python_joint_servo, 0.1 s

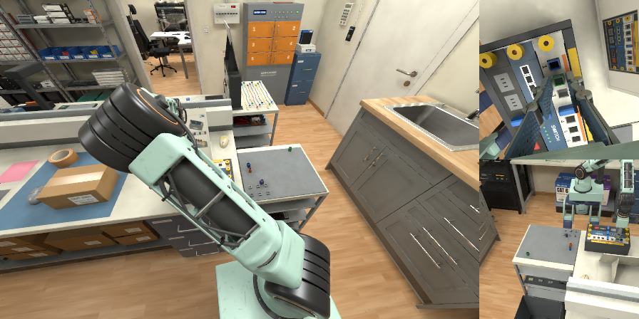R joints -57 46 -47 88 37 62 95, 526 242 126, 0 0 -100, 100 -7 0, 26. Torso joints 400. Base. Camera -2 118 677, 67 -14 -72, -21 -98 0
arm.servo_j([-0.990, 0.809, -0.822, 1.536, 0.641, 1.079, 1.651])
arm.gripper.move(0.026)
torso.move(0.400)
base.move(0.000, 0.000, 0.000)

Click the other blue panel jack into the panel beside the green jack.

arm.servo_j([-0.991, 0.805, -0.824, 1.534, 0.638, 1.084, 1.653])
